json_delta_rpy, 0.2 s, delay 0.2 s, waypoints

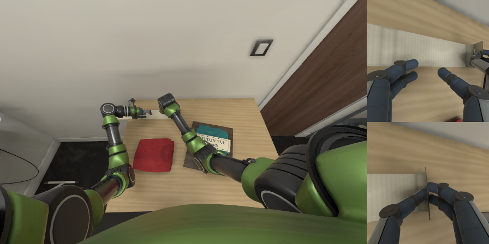R 635 -32 50, 38 -48 -79, -11 -87 47, 0, tips 0 -7 145, 12 6 146, -12 5 146. L 616 158 71, 35 -44 -82, -16 -90 41, 32, tips 0 25 146, 12 -24 147, -12 -24 147. Base. Camera 102 -9 766, 51 -8 -85, -15 -99 0

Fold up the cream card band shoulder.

{"right": {"position": {"x": 0.2, "y": -0.8, "z": 0.2}, "thumb": {"thumb_x": 0.0, "thumb_y": 16.0, "thumb_z": -8.0}, "index": {"index_x": 0.0, "index_y": -14.7, "index_z": -6.8}, "middle": {"middle_x": 0.0, "middle_y": -13.7, "middle_z": -6.5}}, "left": {"position": {"x": -39.9, "y": -13.2, "z": -3.5}, "rotation": {"roll": 8.2, "pitch": -2.1, "yaw": -1.7}, "grip": 0.32, "thumb": {"thumb_x": 0.0, "thumb_y": 5.0, "thumb_z": 0.0}, "index": {"index_x": 0.0, "index_y": -5.0, "index_z": 0.0}, "middle": {"middle_x": 0.0, "middle_y": -5.0, "middle_z": 0.0}}, "base": {"forward": 0.6, "left": -0.1, "turn_left": 0.0}}
